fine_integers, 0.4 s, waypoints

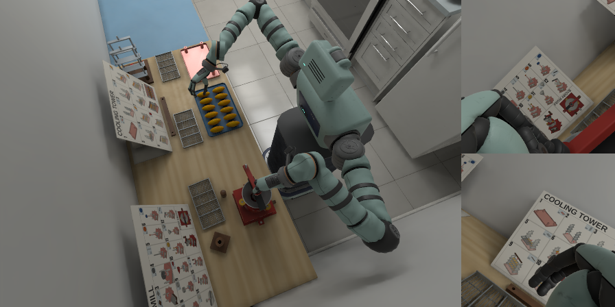R 547 -271 181, 20 37 -91, 96 9 25, 31, tips 13 18 104, 18 61 105, 4 61 105. L 473 248 273, 20 -5 -98, -98 -3 -20, 0, tips 18 -37 67, 15 -38 104, 5 -37 62. Base. Camera 605 408 1047, -10 -37 -92, -94 33 -3
54673,-27106,18060,-19606,-22437,-6408,3116,1269,1753,10411,1761,6113,10548,352,6146,10519,47313,24782,27307,-21680,21137,-2717,0,1758,-3666,6750,1499,-3763,10363,523,-3678,6244,0,0,0

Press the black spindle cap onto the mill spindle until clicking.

54734,-27109,18012,-19608,-22434,-6386,3133,1304,1712,10411,1725,6091,10544,357,6080,10510,47475,24743,25885,-21702,21174,-2639,0,1808,-3752,6809,1396,-4076,10469,525,-3677,6233,-1,8,-4
